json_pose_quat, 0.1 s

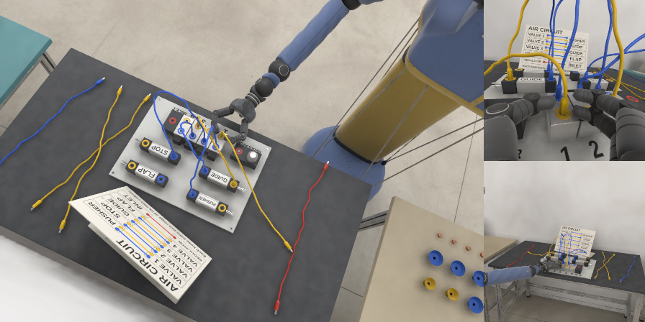R 590 -585 72, 98 -10 -15, -9 -99 6, 27, tips 0 -25 158, 15 23 160, -15 25 160. Base. Camera 1029 -331 1251, -32 -10 -94, -56 82 10
{"arm": {"position": [0.590, -0.585, 0.072], "rotation": [0.052, 0.759, -0.016, 0.648], "gripper": 0.027, "thumb": [0.000, -0.025, 0.158], "index": [0.015, 0.023, 0.160], "middle": [-0.015, 0.025, 0.160]}, "base": [0.000, 0.000, 0.000]}

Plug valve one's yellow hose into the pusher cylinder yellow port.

{"arm": {"position": [0.580, -0.584, 0.079], "index": [0.015, 0.024, 0.161], "middle": [-0.015, 0.026, 0.161]}}
